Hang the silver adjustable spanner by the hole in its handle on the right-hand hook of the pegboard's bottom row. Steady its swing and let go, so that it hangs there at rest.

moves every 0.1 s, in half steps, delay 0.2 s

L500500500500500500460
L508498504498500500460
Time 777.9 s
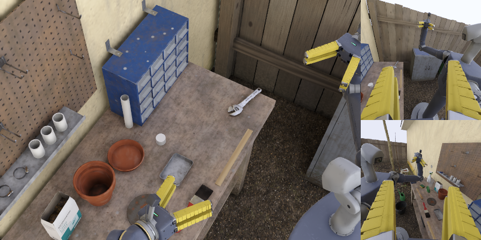C557 R606782473424509435435502576110e665861520 L510798385571515569570471435110e457875350

L518496509494498500460
L541492519488496500460
L565486530482494499500e489440532
L587482539480492499500e489418550
L599478543478492499500e494404564
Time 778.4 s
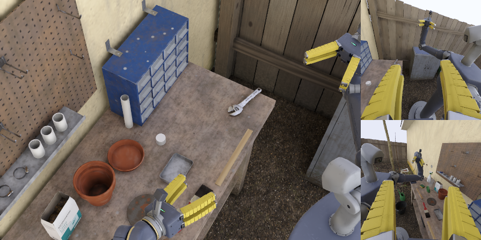C557 R606782473424509435435502576110e665861520 L518797388569521570572466439073e455868354

L603476547478492497500e502396572
L603478549478492495500e510394578
L603484553480492495500e520398581
L600490557482490497500e530402583
L598498563484490498500e538408585
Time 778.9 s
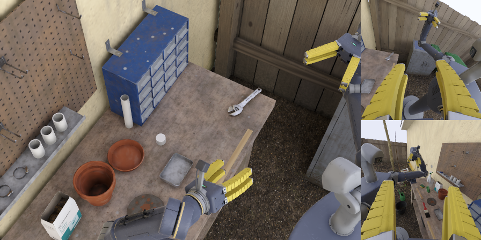C557 R606782473424509435435502576110e665861520 L544792400564533569575454453069e456841372

L596506567486490500500e544418583
L592514569488488500500e548432581
L588522573490488500500e552444580
L582530576494488500500e554462578
L576536580496490500500
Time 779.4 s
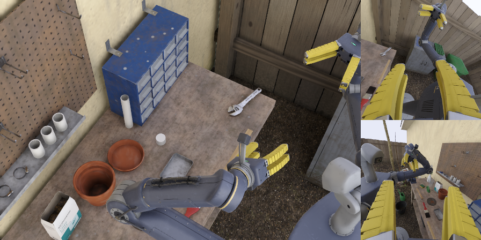C557 R606782473424509435435501576110e665861520 L568794417557542570579449467069e468821393

L572542582498492500500
L568548582502494500500
L564552584
L560554584508500500500
L554558586510502502500
